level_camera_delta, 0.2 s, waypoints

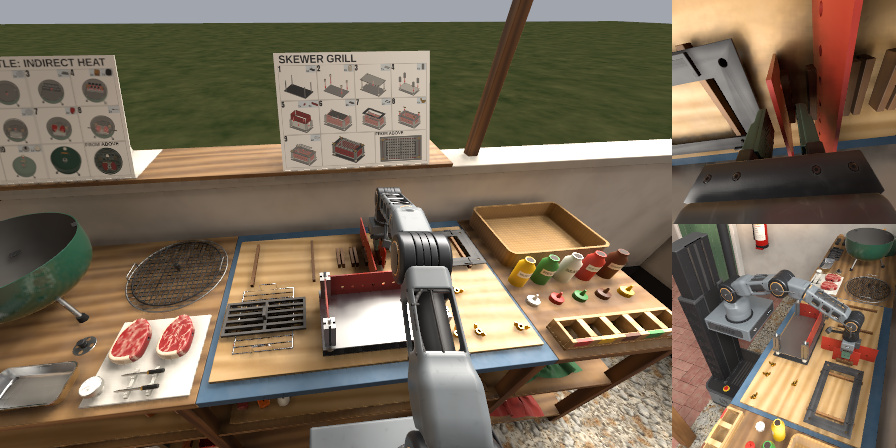R 158 640 672, 1 100 0, -99 1 -11, 30. Base. Camera 718, 0 63 77, 100 0 0

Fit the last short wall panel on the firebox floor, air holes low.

R500499501500500500470 B500500501
